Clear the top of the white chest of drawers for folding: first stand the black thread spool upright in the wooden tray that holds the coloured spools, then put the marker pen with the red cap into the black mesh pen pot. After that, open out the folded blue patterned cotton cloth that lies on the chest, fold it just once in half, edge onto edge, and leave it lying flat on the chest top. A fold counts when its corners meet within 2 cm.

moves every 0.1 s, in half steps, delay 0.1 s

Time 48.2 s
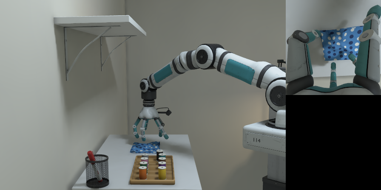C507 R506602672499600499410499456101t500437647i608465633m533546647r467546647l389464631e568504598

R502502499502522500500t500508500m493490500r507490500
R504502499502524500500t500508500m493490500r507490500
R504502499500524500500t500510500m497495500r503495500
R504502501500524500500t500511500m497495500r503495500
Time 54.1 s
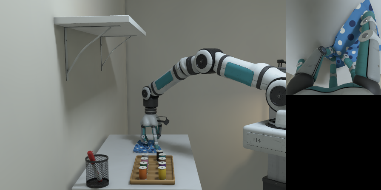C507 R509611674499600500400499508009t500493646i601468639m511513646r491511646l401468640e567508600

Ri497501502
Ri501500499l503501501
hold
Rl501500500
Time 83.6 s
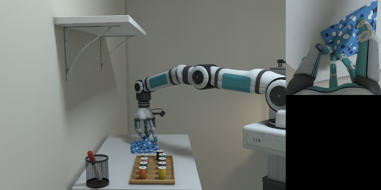C507 R501603678502600497403501477002t500492643i589471645m506507643r494507643l411471645e564523602

R498482491m496496497
R501492496
R503498497
hold
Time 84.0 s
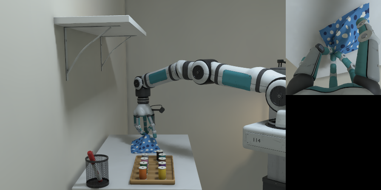C507 R501599676502600497403501477002t500492643i589471645m506507643r494507644l411471645e564519601

hold
R504480491502496500500
R508460483502490500500t500506497
R509440479501486502500
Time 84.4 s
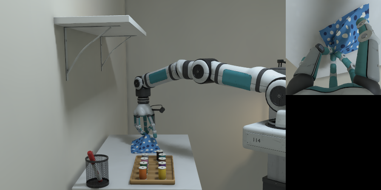C507 R501599676502600497403501477002t500492643i589471645m506507643r494507644l411471645e564516600

R512436476501484502500
R512432474504484501500m496495497
R515432473502484500500
R517432473502482500500
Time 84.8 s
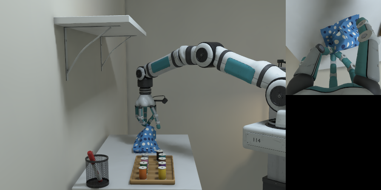C507 R503587672501600499406500466002t500492643i589471645m506507643r494507644l411471645e567500596

R521434472500480500500
R525438471500478500500t500506496
R528440469500476500500
R528440469500476500500
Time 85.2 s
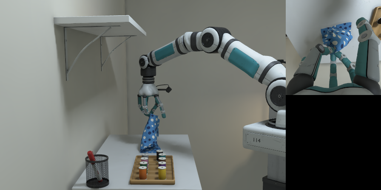C507 R507571666500600500412500452002t500492643i589471645m506507644r494507644l411471645e572486590

R528440469498478500500
R530442470498478500500
R528442468500476500500
R526446467500476500500
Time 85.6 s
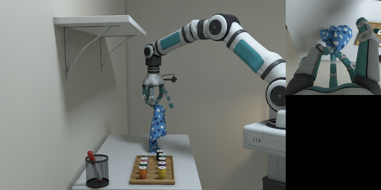C507 R513559660500600500422500438002t500492643i589471645m506507644r494507644l411471645e578475584

R524452469500476500500
R521458472500476500500
R518462474500476498500r505494496
R516470477499480498500
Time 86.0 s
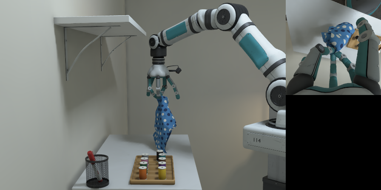C507 R519549654499600500434500424002t500492643i589471645m506507644r494507644l411471645e583467577

R511478480498486500500
R507488489
R503494495500498500500
R500498498
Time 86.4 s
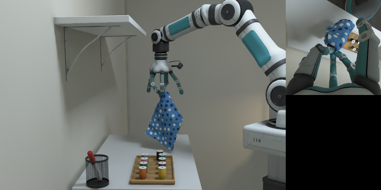C507 R521544650500600500443500418002t500491643i589471645m506507644r494507644l411471645e586464574

hold
hold
hold
hold
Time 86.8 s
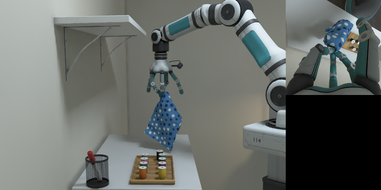C507 R521544651500600500443500418002t500491643i589471645m506507644r494507644l411471645e586464574

R500498498
hold
hold
R500498498
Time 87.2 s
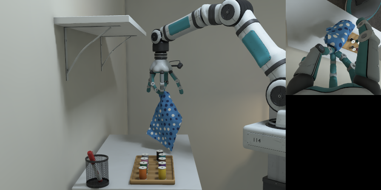C507 R521544651500600500443500418002t500491643i589471645m506507644r494507644l411471645e586464574

hold
hold
hold
hold
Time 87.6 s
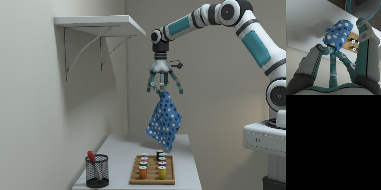C507 R521544651500600500443500418002t500491643i589471645m506507644r494507644l411471645e586464574

hold
hold
hold
hold
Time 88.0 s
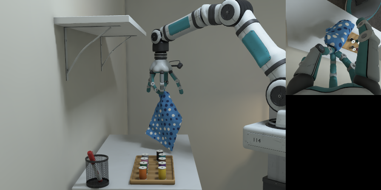C507 R521544651500600500443500418002t500491643i589471645m506507644r494507644l411471645e586464574

hold
hold
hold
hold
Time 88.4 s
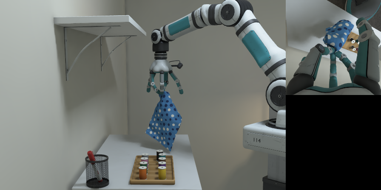C507 R521544651500600500443500418002t500491643i589471645m506507644r494507644l411471645e586464574

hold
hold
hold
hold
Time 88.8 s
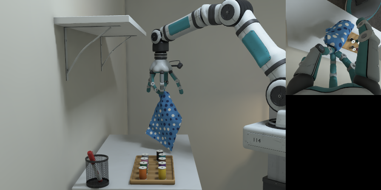C507 R521544651500600500443500418002t500491643i589471645m506507644r494507644l411471645e586464574

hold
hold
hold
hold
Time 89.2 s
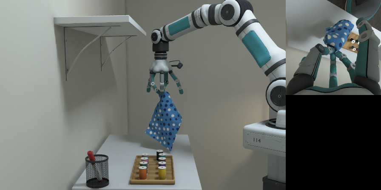C507 R521544651500600500443500418002t500491643i589471645m506507644r494507644l411471645e586464574

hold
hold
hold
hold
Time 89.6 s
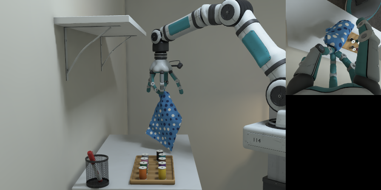C507 R521544651500600500443500418002t500491643i589471645m506507644r494507644l411471645e586464574

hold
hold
R509514504
R518532512
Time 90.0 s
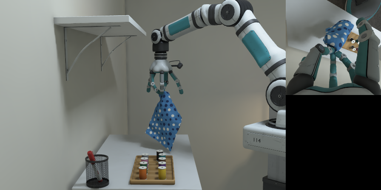C507 R521544651500600500443500418002t500491643i589471645m506507644r494507644l411471645e586464574

R526546522
R534552529
R544550531
R552540533
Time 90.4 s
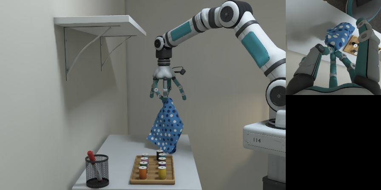C507 R526553655500600499443500418002t500491643i589471645m506507644r494507644l411471645e586466577

R555534535
R555534535
R555534535
R553534535
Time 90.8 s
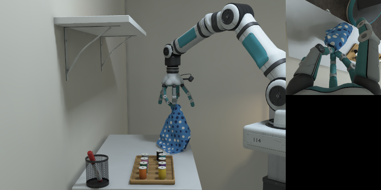C507 R537562663500600499443499418002t500491643i589471645m506507644r494507644l411471645e589468582

R553534535
R551538535
R547542536
R543544537
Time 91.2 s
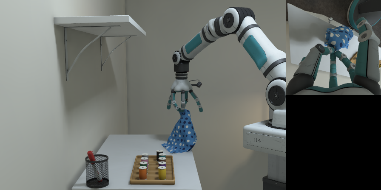C507 R547569671500600499443499418002t500491643i589471645m506507644r494507644l411471645e592471587

R541546536
R539548536
R535552537502498500500
R531554536
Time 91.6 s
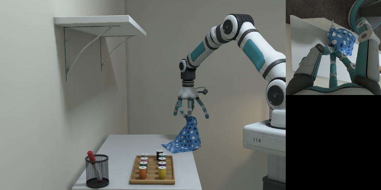C507 R556579679500600499443499418002t500491643i589471645m506507644r494507644l411471645e594477595

R525558535502498500500
R517560535502496500500
R506560534500494498500
R494558536500492498500
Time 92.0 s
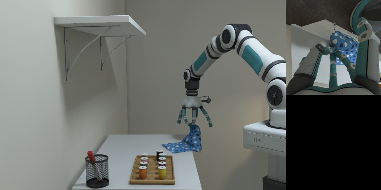C507 R562593689500600500445499416002t500491643i589471645m506507644r494507644l411471645e594486603

R473550535502492500500
R454538530502492500500
R440526527502492500500
R433518521502492500500
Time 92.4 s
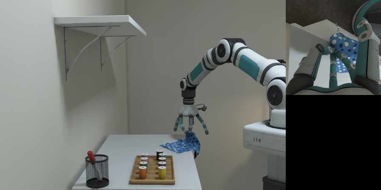C507 R557604697500600500450500413002t500491643i589471645m506507644r494507644l411471645e591500610

R430512519504494501500
R427508514505496503500
R429508512505498503500
R434508511505498503500
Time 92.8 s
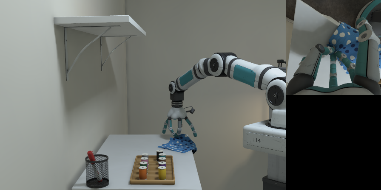C507 R543608701500600501454501411002t500491643i589471645m506507644r494507644l411471645e584514612

R446508510505498503500
R460506505507498504500
R479502501
hold
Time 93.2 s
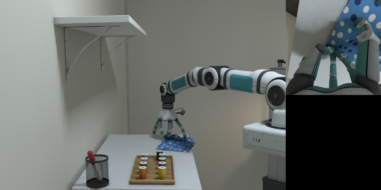C507 R531610704497600505455503411002t500491643i589471645m506507644r494507644l411471645e579526612

hold
hold
hold
R500500498t500504497i502499499m497498497r503497497l498499499
R500502498t500491501i511496494m504507501r496507501l490497495
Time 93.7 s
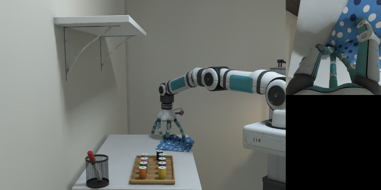C507 R530610704497600506456504410002t500491643i589471645m506507644r494507644l411471645e578527612

R502502499t500478503i515495491m512518502r489517502l482494490
R502500499t500473504i518494489m514521503r486520503l483495489
R502500499502500500500i515495489m512517502r488517502l488496491
R501502496503500503500l491497492
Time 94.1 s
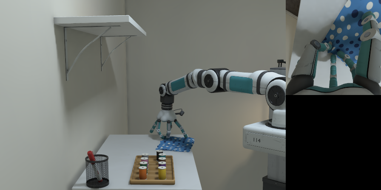C507 R530611705497600506456504410033t500474646i602467637m514519645r486519646l396466637e579529612

R500500498i505498495
R502498499502500500500m502504501
Ri501500499m502503501
R500500498
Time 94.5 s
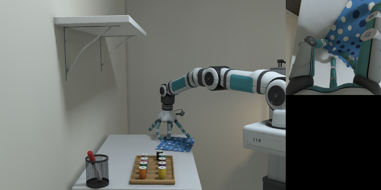C507 R530611705496600507456505411054t500464647i611464631m520528646r479528646l388464630e579526612

R500500500i502499498m502503502
Ri504499496
R502500499i503499497m502502502
R502502499
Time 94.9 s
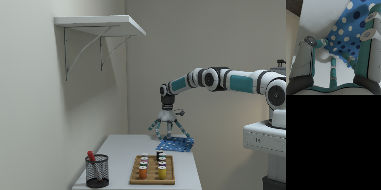C507 R530611706496600508456505411056t500464647i610464632m521530646r479529647l388463629e579528612

R502502499502500500500
R502502499504500501500
Rm503500501
hold
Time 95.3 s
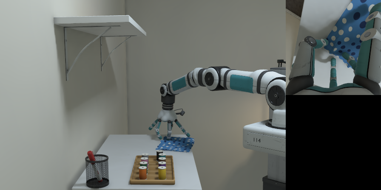C507 R530610706495600508456505411056t500464647i611464631m521530647r479529647l388463629e579526612

Rm503500500
Rm503500500
R500500498t500499500m504501500r499502500
R501490496t500497500m505503501r498503500
R502478492t500499500m504502501r499502500
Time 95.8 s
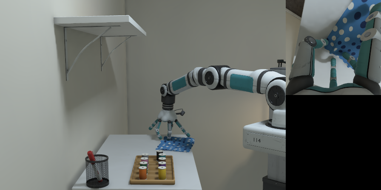C507 R531610706495600509456506411057t500463647i611464631m522530646r479529647l388463629e579526612

R505464481t500496500m503504500r497503500
R510460465500498500500t500499500m499501500r499501500
R516472450497494497500t500495500m500503500r497504500
R519488443495490497500t500493500m502505500r496506500
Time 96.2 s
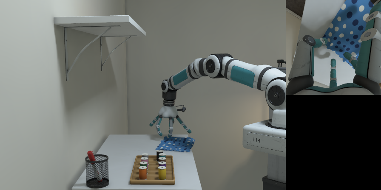C507 R532604702495600509456506410064t500460647i611464631m525533647r477532647l388463629e580514610

R518496439493488496500t500490500m505507500r494508500
R518496439493486496500t500489500m506509500r494509500
R520496439493486494500t500489500m507510500r493510500
R520496441495488495500t500491500r494508500
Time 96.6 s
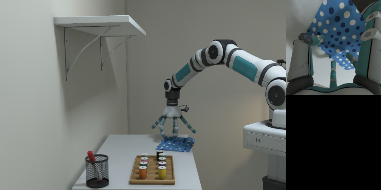C507 R537603689498600504465503406084t500449647i611464631m529540647r471540647l388463629e582499605

R516498450495490497500
R511498461495492497500
R507498479
hold
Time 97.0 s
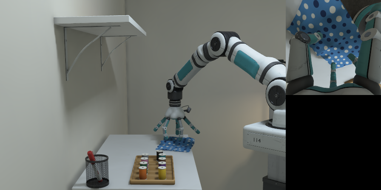C507 R540603680500600500472500404099t500442647i611464631m534546647r466547647l388463629e583492601

hold
hold
R492510500
R483522502
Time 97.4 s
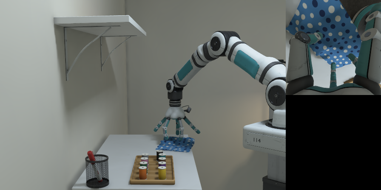C507 R540603680500600500472500404099t500442647i611464631m534546647r466547647l388463629e583491601

R481528504
R485526503
R490522500
R497518497t500498500m501502500r499501500
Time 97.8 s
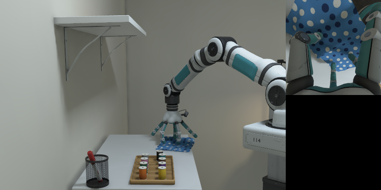C507 R537609681501600500472500404099t500442647i611464631m534546647r466547647l388463629e580497603

R499510498t500496500m503504500r498503500
R500502498
Rm503504500r498503500
Rr497503500
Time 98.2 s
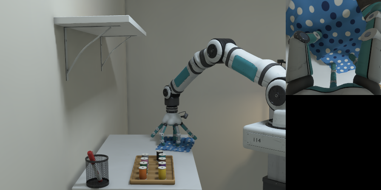C507 R536611681500600500472500404104t500439647i611464631m535548647r465548647l388463629e580498604

Rr497503500
Rt500499499m503503499r497504500
Rt500496500m505506499r495505500
Rt500497500m505506499r495505500
Rm504504500
Rm500500501r497503500
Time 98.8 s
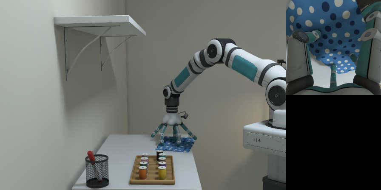C507 R536611681500600500472500404115t500436647i612464630m539554646r461553646l388463629e580498604

Rm499498501r499502500
hold
Rt500501500i501500499m499499500
Rt500507499i499500500m496495500r504495500l502501502
Rt500512499i497501503m493491500r507490500l505502504
R495500497502506500500t500512499i494502505r508490500l506502505
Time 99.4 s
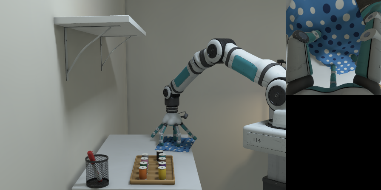C507 R536611681500600500472500404112t500439646i610464632m538553647r461554646l388464630e580498604

R491500496502514500500t500506500i494502505m496495500r505494500l506502505
R487500495500518500500t500490501i504499496m503504500r498504500l497499498
R485500494500518500500t500486501m505508500r494508500
Rm506509500r493510500l494498495
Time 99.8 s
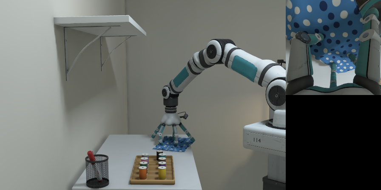C507 R534611680500600499462499407102t500442647i606466635m535548647r465548646l391465633e579499604

R497500495502504500500t500493500i505498496m505508500r494508500
hold
hold
R500498498t500501500r499500500
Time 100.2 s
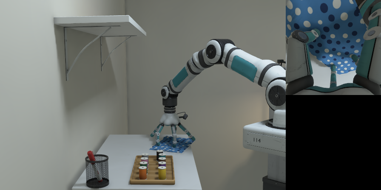C507 R533611680500600500459500409121t500433647i612463629m540556647r459556647l387464629e579499603

Rm500500499r502497500
R499498498500502500500
R495498497500510500500m499499500
R489500495500520500500m499498500
R483500492500530500500m498497501r501499500
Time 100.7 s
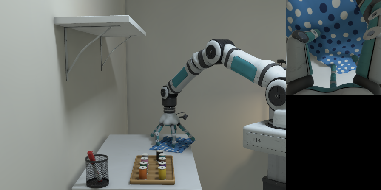C507 R532611680500600500455500411119t500434647i613463629m540556646r461554646l387463629e578499603

R481500492500536500500
R481500492500538500500
R481500492500538500500
R481500492500538500500t500501499r500499500
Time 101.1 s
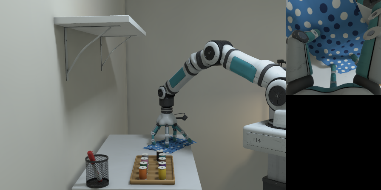C507 R528611679500600499433499426117t500434647i613463629m539554647r461554646l387463629e577500603

R483500492502538500500
R484500490502538500500
R484500490500538500500m499500500
R484500490500538498500t500499501
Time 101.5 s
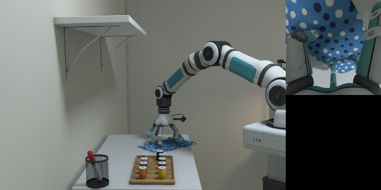C507 R525611677499600500415499447115t500435646i613463629m539553647r461553646l387463629e575501602

R486500491500538498500
R488500489502538500500
R488500489502538500500r500500501
R488500489500538498500
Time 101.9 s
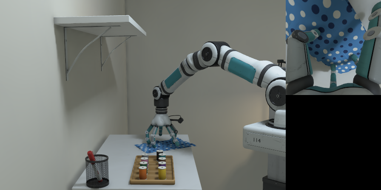C507 R522611676499600500404499473116t500434647i613463629m539553647r461553646l387463629e574501601

R488500489500538498500m499501500
R490500489500538500500
R491500488500538500500r499500500
R490500489500538500500m500501500
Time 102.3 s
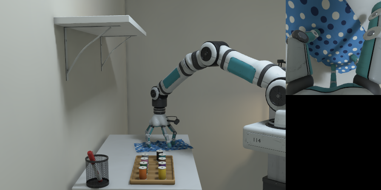C507 R519611674499600500400499501116t500434647i613463629m538553647r462554647l387463629e572501600

R492500490500538498500m501500500
R493500488500538498500
R493500488500538500500
R493500488500538500500
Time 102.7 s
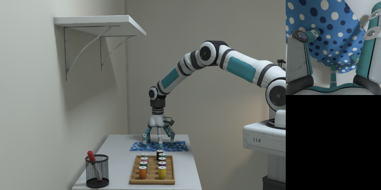C507 R518611672500600500403500526116t500434647i613463629m539553647r461554647l387463629e571501599

R494500488498538500500m500501500
R495500486498538500500
R495500486500538500500
R495500486500536500500r500499500
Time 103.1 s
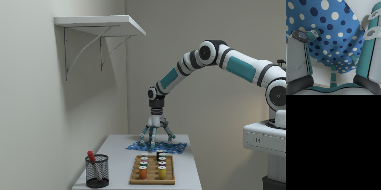C507 R516611670500600500415500552117t500434647i613463629m539553647r461554647l387463629e571500598

R496500489500536500500r500498500
R496500489500538500500
R496500489498538500500t500500499
R496500489500538500500
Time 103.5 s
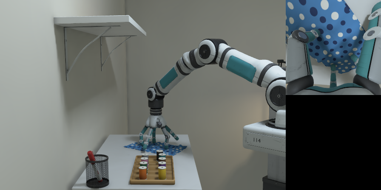C507 R515611668500600500432499573116t500434647i613463629m539553646r461554647l387463629e570499597

R497500487500538500500
R499500487500538500500r501499500
R498500489498538500500
R498498489498538500500t500500501
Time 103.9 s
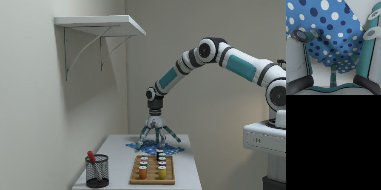C507 R514611666500600501459499591116t500434646i613463629m539553646r461553646l387463629e570498596

R499500487500538500500
R499500487500538500500
R499498487498538500500
R498500489500538500500
